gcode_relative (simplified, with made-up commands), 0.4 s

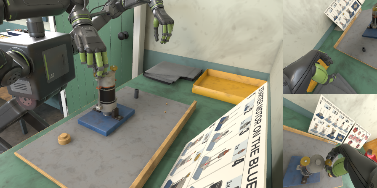R 411 -212 204, 1 0 -100, 76 -66 1, 16, tips 15 32 124, 24 63 125, 6 64 124, -10 41 57, -22 41 51. L 529 211 239, 0 0 -100, -76 65 0, 33, tips 15 -23 125, 24 -70 125, 6 -71 125, -10 -40 66, -22 -39 59. Base. Camera 678 -728 427, -21 87 -46, 96 26 5

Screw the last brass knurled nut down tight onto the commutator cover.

T1 G91 G1 X-0.9 Y-0.3 Z0.2 A0.2 B0.6 C13.8 S15.8
T1 M100 (thumb) -1.5 -15.8 4.6
T1 M100 (index) 0.7 8.1 2.2
T1 M100 (middle) 0.1 6.2 2.3
T1 M100 (ring) 0.1 -0.2 -0.4
T2 G91 G1 X0.0 Y0.0 Z0.0 A0.0 B0.0 C0.0 S32.3
